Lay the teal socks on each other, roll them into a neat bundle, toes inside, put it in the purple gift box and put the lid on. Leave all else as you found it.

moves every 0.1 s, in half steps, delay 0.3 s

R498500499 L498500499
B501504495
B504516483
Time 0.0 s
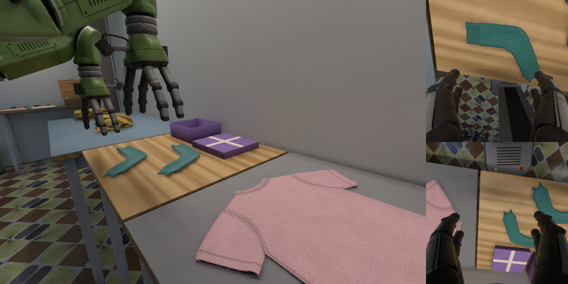C517 R465516362500600500426500567126t518426647i518574647m482574647r482426647e432481299 L409533407500600500574500433126t518574647i518426647m482426647r482574647e352487358

B508530467
R494498508 B512543453
B515550446
B516552444
B514547448
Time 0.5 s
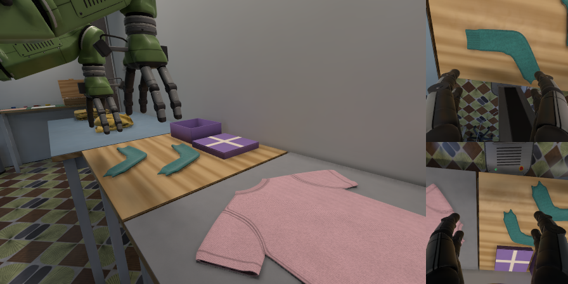C517 R464516362500600501431499572126t518426647i518574647m482574647r482426647e427481302 L411532411500600501569501428126t518574647i518426647m482426647r482574647e351487365

L507498495 B511538457
B507524472
B503509489
hold
hold
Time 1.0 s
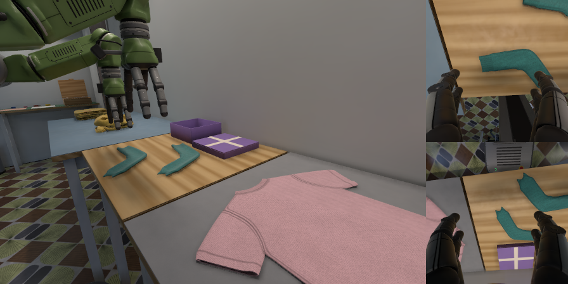C517 R458516371500600499445501584126t518426647i518574647m482574647r482426647e412481316 L416533429500600499555499416126t518574647i518426647m482426647r482574647e349487393

hold
hold
hold
hold
hold
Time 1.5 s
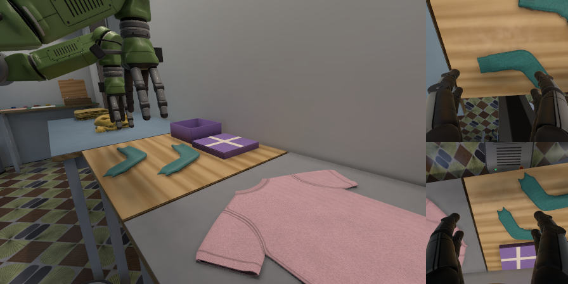C517 R459516369500600500446500584126t518426647i518574647m482574647r482426647e411481317 L417532427500600500554500416126t518574647i518426647m482426647r482574647e349487395

hold
hold
R496502499500502500500 L498500499t500499500i500501500m500501500r500499500
R486512507500510500500t500506500i500494500m500494500r500506500 L499504502500498500500t500494500i500506500m500506500r500494500
R476524513500518500500t500512500i500489500m500489500r500511500 L497510503500496500500t500488500i500512500m500512500r500488500
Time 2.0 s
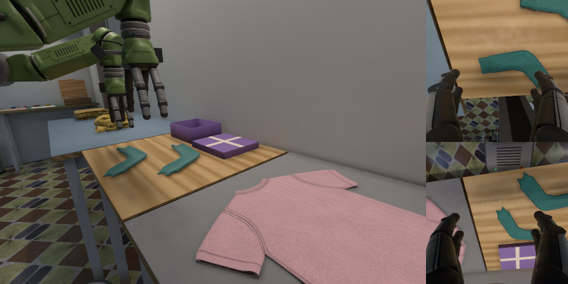C517 R459516370500600500446500584126t518426647i518574647m482574647r482426647e411481317 L417533428500600500554500416126t518574647i518426647m482426647r482574647e349487395

R470530517500522500500t500511500i500489500m500489500r500511500 L497512503500494500500t500489500i500512500m500512500r500488500
R469532515500522500500t500509499i500489499m500489499r500511499e492524494 L497512503500494500500t500491500i500511500m500511500r500489500
R469532515500522500500t500506500i500489500m500489500r500511500e494520492 L497512503500494500500t500494500i500511500m500511500r500489500e500504500
R469532515500524500500t500505500i500489500m500489500r500511500 L497512503500494500500t500495500i500511500m500511500r500489500
R467530517503524500500t500506500i500488500m500488500r500512500 L497510503501494498500t500495500i500511500m500511500r500489500
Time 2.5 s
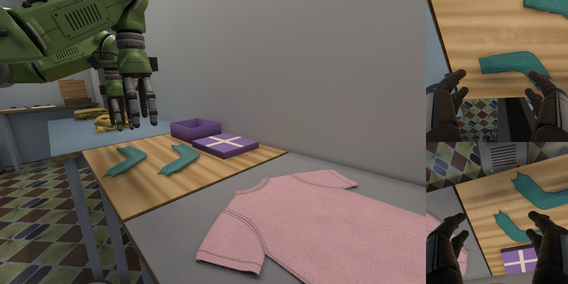C517 R454521373500600500457500590109t518438647i518562647m482562647r482438647e410485317 L417535429500600500557500418108t518562647i518438647m482438647r482562647e349488395

R467530517503522500500t500507500i500489500m500489500r500511500e494514492 L499510504501494498500t500493500i500511500m500511500r500489500
R469532515500522500500t500508500i500489500m500489500r500511500e495508490 L497512503500494500500t500492500i500511500m500511500r500489500e498500499
R469532515500524500500t500508500i500488500m500488500r500512500 L497512503500494500500t500491500i500512500m500512500r500488500
R469532515502522501500t500508500i500488500m500488500r500512500e498520496 L496512502500494500500t500491500i500512500m500512500r500488500
R470528517502522501500t500509500i500490500m500490500r500510500 L497510503t500491500i500512500m500512500r500488500
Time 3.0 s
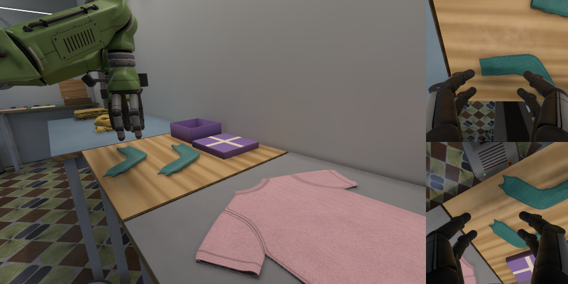C517 R446530378500600500477500597082t518448647i518546647m482546647r482454647e408491315 L416538430500600500561500421082t518552647i518454647m482454647r482546647e349489395

R467526517502522501500t500509500i500495500m500495500r500505500 L499510502500496500500t500492500i500505500m500505500r500495500
R467524517503520500500t500511500i500497500m500497500r500503500 L499510502500494500500t500490500i500506500m500506500r500494500
R467522517500520500500t500503500i500494499m500494499r500506499 L497508503501494498500t500488500
R467522517500520500500t500514497i500477493m500477493r500523493 L499506504501496498500t500496499i500509498m500509498r500491498
R467520517502520501500t500504500i500499500m500499500r500501500 L499508504500496500500t500485496i500524492m500524492r500476492
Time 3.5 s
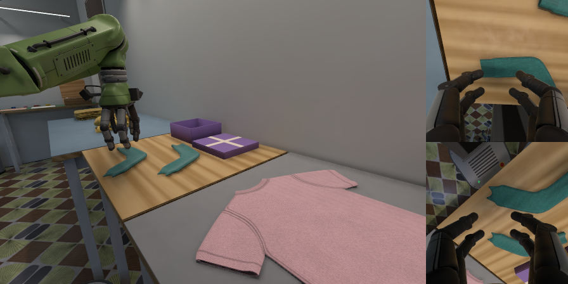C517 R437538382500600500498500600055t518461647i518532647m482532647r482468647e408496314 L416541430500600500565500424054t518539647i518469647m482469647r482531647e349491395

R469518515502518501500t500509498i500493498m500493498r500507498 L497508503500494500500t500498500i500501500m500501500r500499500
R479512509t500498501i500512503m500512503r500488503 Lt500499501i500493502m500493502r500507502
hold
hold
hold
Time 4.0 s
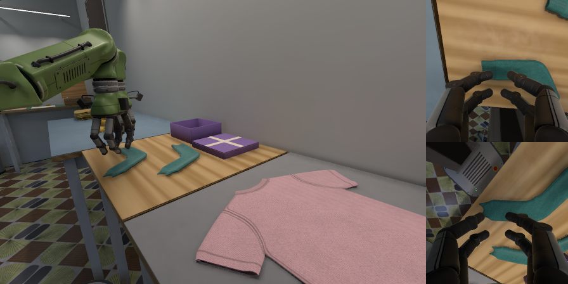C517 R429543387500600500516500599034t518473645i518522645m482522645r482478645e409501315 L415544432500600500569500427027t518525646i518482644m482482644r482518644e349492395

hold
hold
R500530503 L499532502
R501560508 L499562504500498500500
R499566507 L500564506
R500552503t500502500i500497500m500497500r500503500 L500550503t500497500i500503500m500503500r500497500
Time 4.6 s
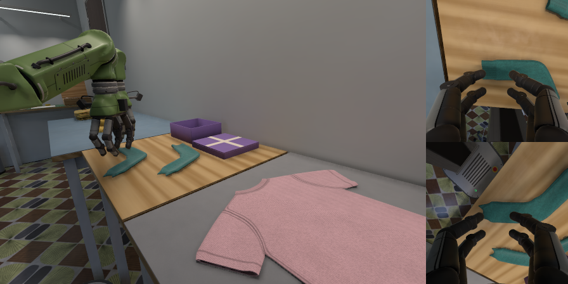C517 R429544387500600500516500599044t518470646i518530646m482530646r482470646e409501315 L415544432500600500569500427040t518528647i518472647m482472647r482528647e349492395

R500528503t500504500i500495500m500495500r500505500 L500528497t500494500i500505500m500505500r500495500
R500508503t500504500 L502508494i500505500m500505500r500495500
R499500504t500504500i500495500m500495500r500505500 L502500494t500494500i500505500m500505500r500495500
R500498506t500504500i500495500m500495500r500505500 L504500493t500494500i500505500m500505500r500495500
R501498508t500504500i500495500m500495500r500505500 L505498494t500494500i500505500m500505500r500495500
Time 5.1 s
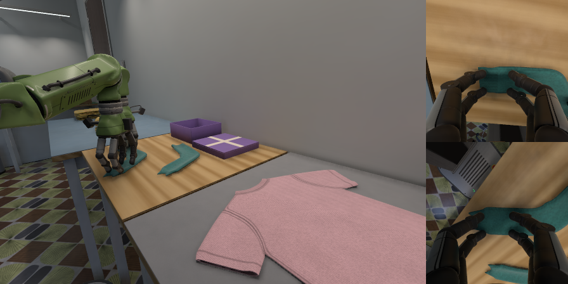C517 R429557389500600500515500599041t518472646i518528646m482528646r482472646e409506315 L416557433500600500569500428035t518526647i518474647m482474647r482526647e349497394

R502498510t500504500i500495500m500495500r500505500 L505498494t500500499i500505500m500505500r500495500
R501500508t500504500i500495500m500495500r500505500 L505498494t500502500i500505500m500505500r500495500
R502500507t500504500i500495500m500495500r500505500 L506500492i500505500m500505500r500495500
R501500508t500504500i500495500m500495500r500505500 L505500491i500505500m500505500r500495500
R501498508t500504500i500495500m500495500r500505500 L504498493i500506500m500506500r500495500
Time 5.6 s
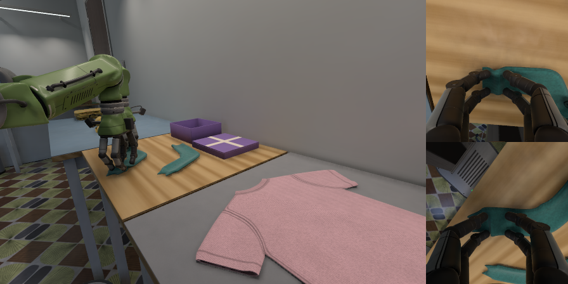C517 R429557391500600500515500599027t518478646i518521646m482521646r482479646e409506317 L417557431500600500569500428020t518517647i518481647m482481647r482519647e349497395

R499498507t500504500i500495500m500495500r500505500 L504498493i500506500m500506500r500494500
R500494506t500504500i500495500m500495500r500505500 L505494494i500506500m500506500r500494500
R500470503t500504500i500495500m500495500r500505500 L504470495i500506500m500506500r500494500
R502440501t500504500i500495500m500495500r500505500 L500440497i500506500m500506500r500494500
R500426500t500504500i500495500m500495500r500505500 L498426499i500506500m500507499r500493499
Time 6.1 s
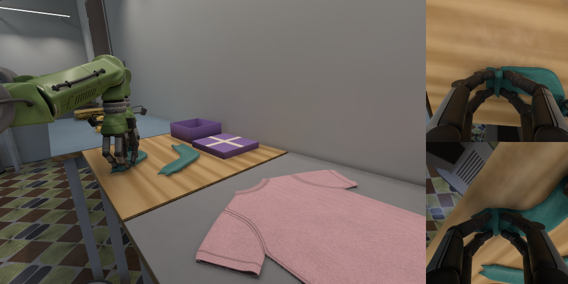C517 R430557393500600500515500599014t518484646i518514647m482514647r482486647e410506320 L418557429500600500569500428015t518520647i518489647m482489647r482511647e349497395

R498430499t500504500i500495500m500495500r500505500 L498430499i500506500m500509499r500492499
R497456497t500504500i500495500m500495500r500505500 L498456499t500493498i500509495m500513494r500487494
R497484500t500504501i500495500m500495500r500505500 Lt500479491i500526482m500532480r500468480
Rt500504500i500498499m500497499r500503499 Lt500468483i500538468m500546463r500454464
Rt500507497i500489495m500488495r500512495 Lt500466480i500541463m500550457r500451458
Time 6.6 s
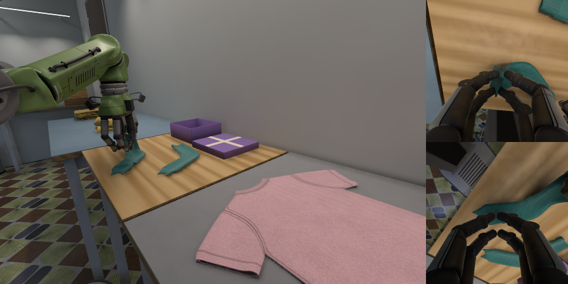C517 R430543394500600501515499599001t518490646i518507647m482507647r482492647e410502322 L419543429501600500569500428007t518520647i518497647m482491649r482509649e350493396

Rt500518490i500475485m500474484r500526484 L501498498
Rt500513493i500480489m500479489r500521489 Li500541464m500549458
Rt500505498i500491496m500491496r500509496 Lt500468481
Rt500502499i500495498m500495498r500505498
Rm500495497r500505497
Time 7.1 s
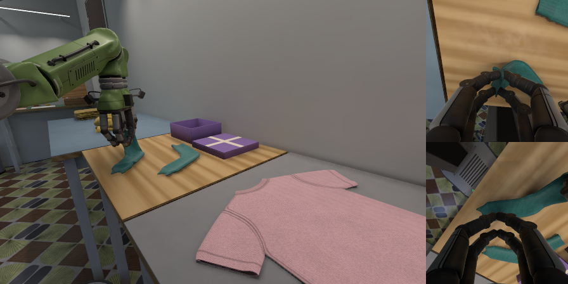C517 R430541394500600500515500599000t518494646i518505647m482505647r482495647e411501323 L419541429500600500569500428000t518516645i518500645m482492648r482507648e351492396

Rt500502498i500496498
Rm500495497
hold
Rr500505498
Ri500496498
hold
Rm500495498
hold
hold
Rt500502499m500496498r500504498
hold
hold
hold
Rr500504498
Rm500496498
hold
hold
Ri500497498
hold
hold
hold
hold
hold
hold
Rr500503498
hold
Rm500497498
hold
hold
hold
hold
hold
hold
hold
hold
hold
hold
hold
hold
Ri500496499
hold
hold
hold
Ri500496498
hold
hold
hold
hold
hold
hold
Rm500496499
hold
hold
hold
hold
hold
hold
hold
hold
Ri500497499
hold
hold
hold
Ri500497498
hold
hold
hold
hold
hold
hold
hold
Ri500496499
hold
hold
hold
hold
hold
hold
hold
hold
hold
hold
hold
hold
Rm500497499
hold
hold
Rm500497498
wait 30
Rm500496499
hold
hold
hold
hold
hold
hold
hold
R498506499t500502499i500497499m500497499
R498512499500498500500t500496500i500504500m500504500r500496500
R498514499500496500500t500485501i500517501m500517501r500483501
R498514499500496500500t500478501i500525501m500525501r500475501
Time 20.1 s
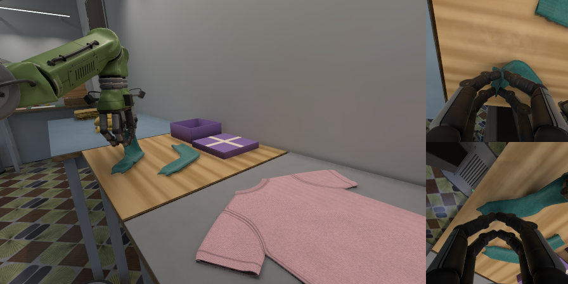C517 R430541394500600500515500599000t518492646i518505646m482506646r482493646e411501323 L419541429500600500569500428000t519515645i518500645m482492648r482507648e351492396

R498514499501496498500
R498516499501496498500i500513500r500488500
R498514499500496500500m500504500
R498514499500496500500
R498516499500496500500t500501500i500500499r500501500e498498496
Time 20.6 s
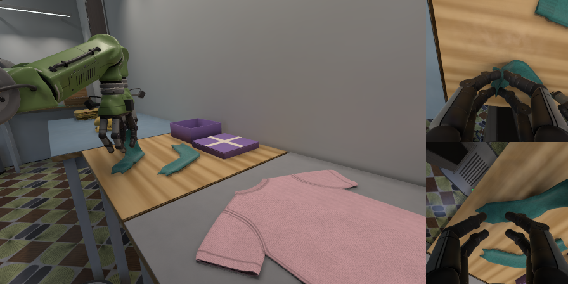C517 R430545394500600500513500599037t518472647i518525647m482527647r482473647e410502322 L419541429500600500569500428000t519515645i518500645m482492648r482507648e351492396

R498516499500496500500m500499500e498494496 Le500506500
R497514500500496500500e498502496 Le502506501
R497516497500496500500 L498500499
R498516499501496498500r500501500
R498518499500496500500t500501500i500499500m500499500
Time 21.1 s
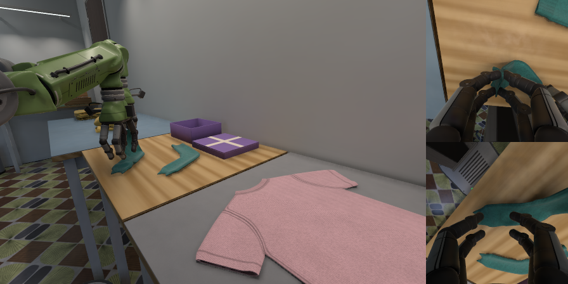C517 R430549394500600500509500600044t518470647i518530647m482531647r482469647e410502321 L419541429500600500569500428000t519515645i518500645m482492648r482507648e351492396

R497524500r500501500
R498530499502498501500t500503500i500498500m500496500r500503500
R499520502t500506500i500495500m500494500r500505500
R500506503r500505500
R499500504t500506500i500495500m500494500r500505500
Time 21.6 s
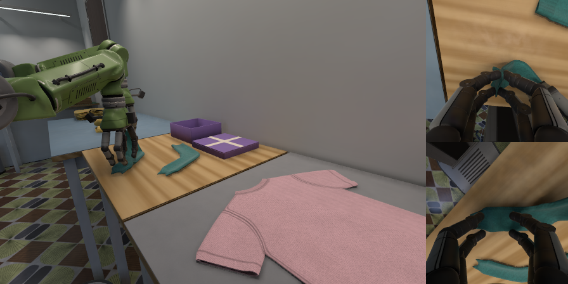C517 R429555394500600499506501600042t518471647i518529646m482530647r482470647e410504321 L419541429500600500569500428000t519515645i518500645m482492648r482507648e351492396

R500498506t500506500i500496500m500494500r500505500
R500498506t500506500i500496500m500494500r500505500
R500498506t500506500i500496500m500494500r500505500
R499500507t500506500i500496500m500494500r500505500
R499500507t500506500i500496500m500494500r500505500
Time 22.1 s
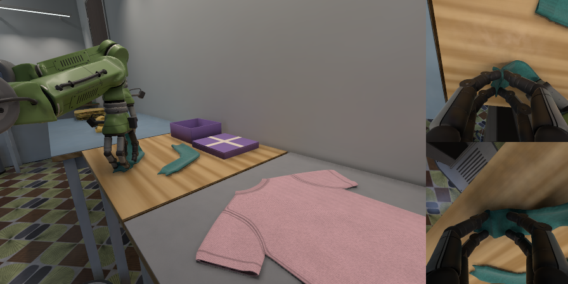C517 R429557395500600500505500600029t518479647i518524646m482522647r482477647e410505321 L419541429500600500569500428000t519515645i518500645m482492648r482507648e351492396

R499498504t500506499i500496500m500494499r500505500
R499498504t500506499i500496500m500494499r500505500
R499500507t500505500i500496500m500494500r500505500
R499500507t500504500i500496500m500495500r500505500
R500498506t500504500i500496500m500495500r500505500
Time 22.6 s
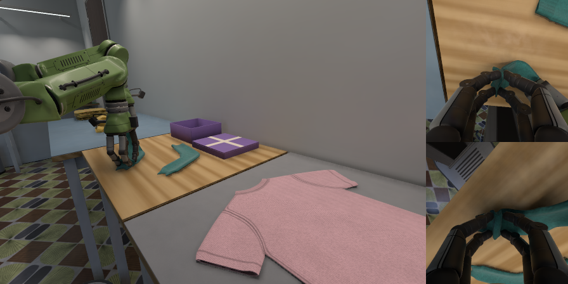C517 R429557397500600500505500600014t518488647i518518646m482514647r482484647e411505323 L419541429500600500569500428000t519515645i518500645m482492648r482507648e351492396

R499498504t500505500i500496500m500494500r500505500
Rt500505500i500495500m500494500r500506500
R499500502t500505500i500495500m500493499r500507499
Ri500494499m500492498r500508498
Rt500503499i500492499m500496498r500504498
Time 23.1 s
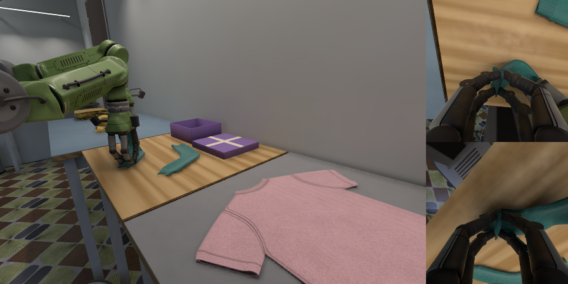C517 R430557399500600500505500600003t518495647i518513647m482508647r482489647e411505325 L419541429500600500569500428000t519515645i518500645m482492648r482507648e351492396

Rt500505498i500494498m500493497r500507497
Rt500518490i500475487m500474485r500526486
Rt500530480i500460473m500458470r500542472
Rt500536473i500452462m500451458r500549460
hold
R500500497
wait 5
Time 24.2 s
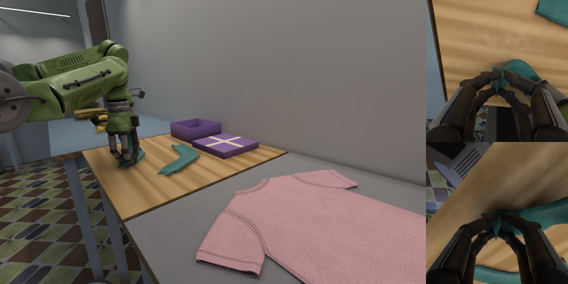C517 R430557399500600500505500600000t518497647i518511647m482506648r482491647e411505325 L419541429500600500569500428000t519515645i518500645m482492648r482507648e351492396

hold
hold
hold
hold
Ri500454464
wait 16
R498484496
R499466492500502500500
R500454487500506500500
R500450482500510500500
R501446477498514499500
R502446479498514499500
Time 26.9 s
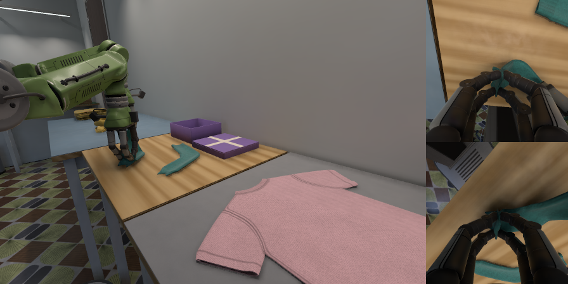C517 R430553398500600500506500600000t518496648i518511646m482506648r482491647e411504325 L419541429500600500569500428000t519515645i518500645m482492648r482507648e351492396

R502466486500510500500
R500488494
hold
hold
hold
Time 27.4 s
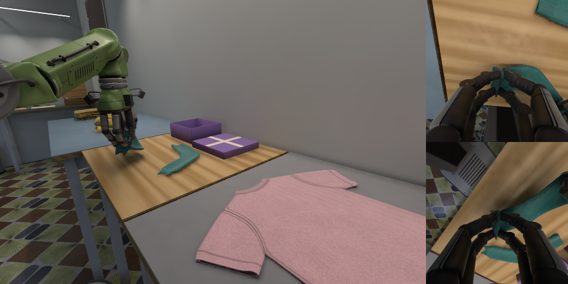C517 R430541394500600501516499599000t518496648i518511646m482506648r482491647e411501322 L419541429500600500569500428000t519515645i518500645m482492648r482507648e351492396

hold
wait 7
R527500486500508500500 L540488487500508500500
R557500473500518500500 L580478474500516500500
R571502469500522500500 L599474466500518500500
R571504469498520499500 L602474466500518500500
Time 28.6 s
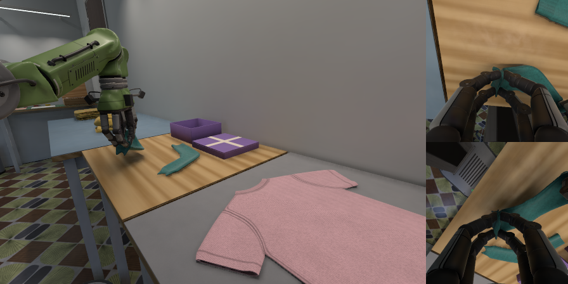C517 R430541394500600500516500599000t518496648i518511646m482506648r482491647e411500323 L419541429500600500569500428000t519515645i518500645m482492648r482507648e351492396

R571506469498518499500 L602478466500518500500
R571510469500518500500 L599484466498516499500
R567516470501516498500 L595488468500514497500
R563522472500514497500 L593492471500514497500
R554524486504512495500 L581496479500516497500
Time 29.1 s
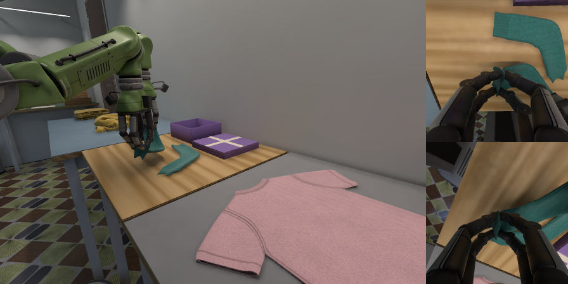C517 R448542387500600500533500595000t518496648i518511646m482506648r482491647e412501322 L444536422499600500558501418000t519515645i518500645m482492648r482507648e371489402

R544526498508508494500 L569500490500518497500
R529530512512504492500 L551502501500522497500
R517532520515502492500 L538504508500524497500
R512532526516500490500 L531508513500524497500
R511530527515500492500i500455466m500453460r500548462 L528508516500522497500
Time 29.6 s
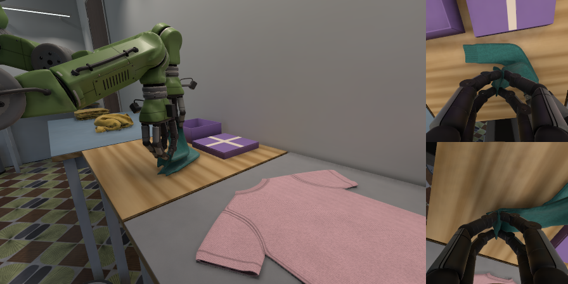C517 R464548382501600503543497590000t518496648i518510646m482506648r482491647e415504323 L467535416499600500546501411000t519516645i518500645m482492648r482507648e392485404

R507518519512500495500t500524483i500465478m500464474r500537475 L515512523501510498500
R504506511t500501495i500490494m500492492r500510492 L501518527500496500500r500452459
R502498507t500483499i500510500m500514499r500489499 L493520530498490499500
R499496507501500498500t500481500i500514501m500517499r500485500 L493518530500490497500
R498496506t500482500i500517502m500518500r500483501 L494518532501490498500
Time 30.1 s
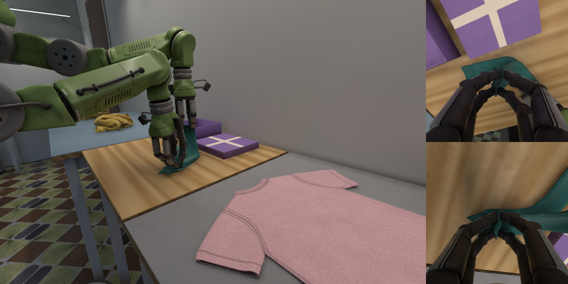C517 R468556388507599515544483588000t518496647i518510646m482506648r482491647e414508321 L475537419500600500529500404000t519515645i518500645m482492648r482507648e400483406

R500498506501500498500t500493500i500509501m500510500r500491500 L493520530501488498500
R502498504t500499500i500503500m500502500r500498500 L491522529500488500500
R502498504t500499500i500502500m500502500r500498500 L488526524500490500500
R500498503 L482530519501490498500
R500498503 L473536511501490498500
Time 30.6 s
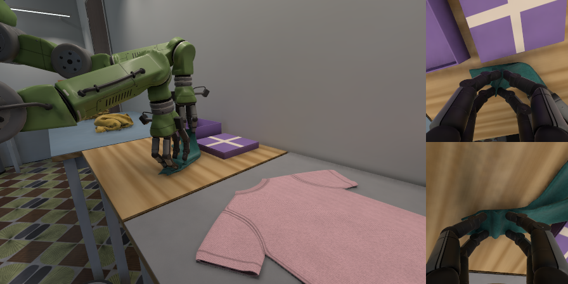C517 R469556390508598516543482588033t518475646i518524647m482524646r482476646e414508322 L474542428500600500538500407000t519516645i518500645m482492648r482507648e399485409

R500498503 L468540507500490500500
R500496503 L466540506500492500500i500540465m500548459r500452460
R499488502496500502500 L476526506t500477488i500528478m500536473r500465474
R498478499492500504500 L489508507500498500500t500496497i500498496m500506492r500494493
R498474499490500505500 L494500508t500511501i500475502m500483499r500518499
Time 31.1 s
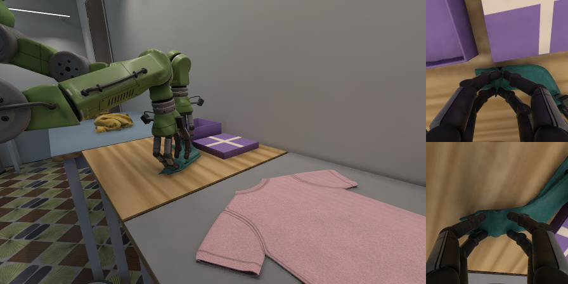C517 R470556391508598517543481588036t518474646i518526647m482526646r482474646e415508323 L469551432500600500547500412000t519516645i518500645m482492648r482507648e395490410

R498476499488500505500 L494498508t500514502i500471502m500479500r500522500
R498476499486500507500 L494498508t500515503i500473503m500476501r500524501
R497474497488500505500 L495498509t500506501i500488501m500489501r500511501
R497474497488500505500 L495498509t500501500i500497500m500497500r500503500
R498476499489500507500 L495496506i500501500m500502500r500498500
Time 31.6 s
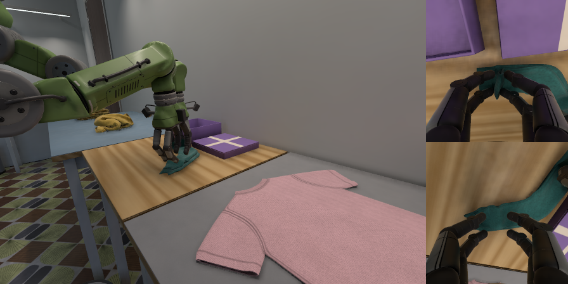C517 R470551391505599510544489589036t518474646i518526647m482526646r482474646e418505327 L465555434500600500549500413024t519523646i518483646m482482646r482518646e392492410

R500484500 Lt500496499i500505499m500505499r500495499
L497498500t500499500i500501500m500501500r500499500
hold
hold
hold
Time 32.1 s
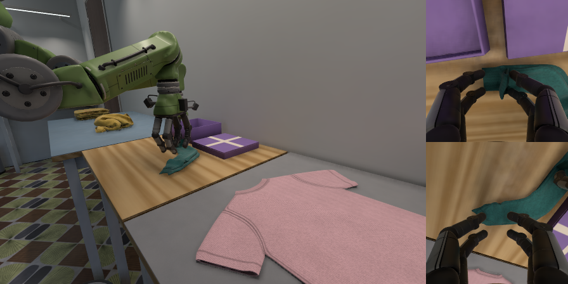C517 R469545391500600501544499590036t518474646i518526647m482526646r482474646e422501332 L464555436500600500549500413040t519528647i518472647m482472647r482528646e391492411

hold
R496498499
hold
L497498497
R498498499
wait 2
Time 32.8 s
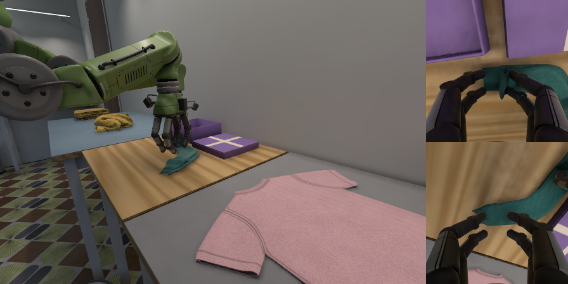C517 R469545391500600500544499590036t518474646i518526647m482526646r482474646e422501332 L464555436500600500549500413039t519528647i518472647m482472647r482528647e391492411

R521486466 L502476491
R544472435 L506456484500502500500t500497500i500503500m500503500r500497500
R551470425 L506452471503508500500t500493498i500509498m500509498r500491498
R546476427e507478482 L502462460503514500500t500479492i500529489m500529489r500472489e504494493
R543484434e503486490 L500476450502522501500t500498500i500502500m500502500r500498500e497494482
R539488441 L497488442502528501500t500492498i500512496m500512496r500488497
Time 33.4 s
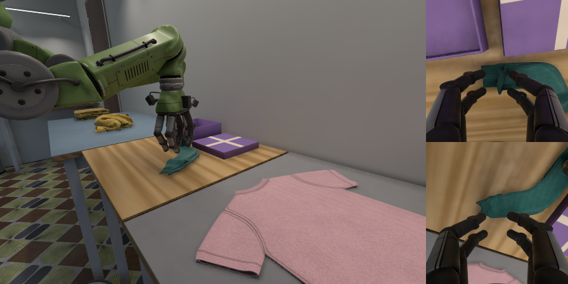C517 R474542384500600501544499590036t518474646i518526647m482526646r482474646e422500330 L465550435500600500548500412039t519527647i518472647m482472647r482528647e391491410

R538490446 L495496435502532501500t500510504i500487505m500487505r500513505
R535492446 L496496434503534500500
R534492448 L497496432503534500500r500510503
R534492448 L496498431503536500500
R535490446 L496496431503536500500
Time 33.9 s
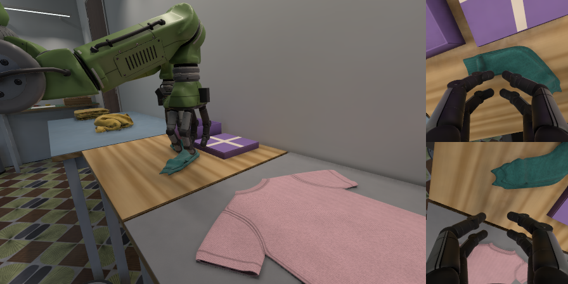C517 R486538367500600501544499590036t518474646i518526647m482526646r482474646e424497325 L465545421500600502529502404012t519516644i518488643m482488643r482513643e390489405

R537490447 L494498432503534500500
R534492448 L494498432502534501500
R534492448 L494498432502536501500
R534492448 L496496434503536500500
R536490449 L494496432503534500500
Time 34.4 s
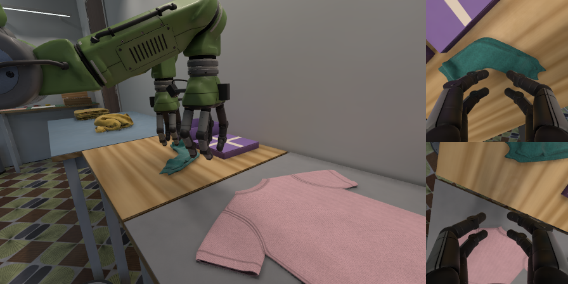C517 R496536353500600501544499590036t518474646i518526647m482526646r482474646e428495323 L465544403502600506496506400030t519523646i518478646m482478646r482522646e387490398

R534492448 L494496432503534500500
R533492452 L495498438500532500500
R517494470 L497498461500520500500
R505496491
R497498500
